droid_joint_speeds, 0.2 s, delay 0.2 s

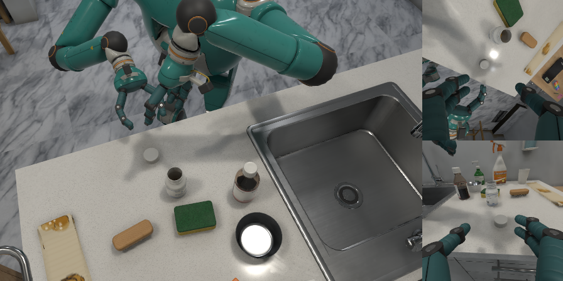R joints 67 35 -38 135 26 -68 127, 473 73 72, 61 72 -33, 76 -65 0, 77, tips 0 -48 145, 12 46 146, -12 46 146. L joints 118 72 -50 103 -78 97 52, 518 163 208, 30 -22 -93, 93 -14 34, 79, tips 0 49 145, 12 -48 147, -12 -48 147. Torso joints 395. Camera 905 431 809, -50 -19 -84, -40 92 3

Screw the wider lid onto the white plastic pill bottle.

[-0.01, 0.00, 0.00, 0.00, -0.01, 0.00, 0.00, 0.39, 0.000, 0.000, 0.000, 0.000, 0.000, 0.000, 0.000, 0.000, 0.000, 0.30, -0.11, -0.32, 0.02, -0.03, -0.01, 0.27, 0.37, 0.000, 0.000, 0.000, 0.000, 0.000, 0.000, 0.000, 0.000, 0.000, 0.002]
